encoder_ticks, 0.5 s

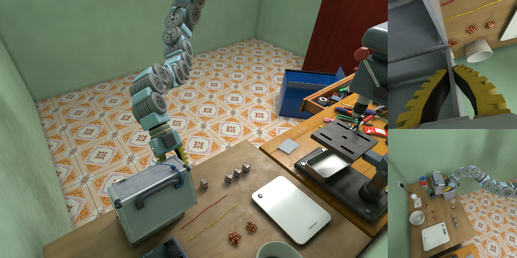R joints 75 15 -19 17 8 -29 -49, 690 -481 204, 72 -3 -69, 4 100 0, 2. Torso joints 292. Base. Camera 1074 -711 768, -62 45 -65, 60 80 -1
2904,2222,1830,2237,2143,1717,1494,2,292,0,0,2048

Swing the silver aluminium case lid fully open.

2886,2278,1825,2180,2075,1719,1598,0,292,0,0,2048
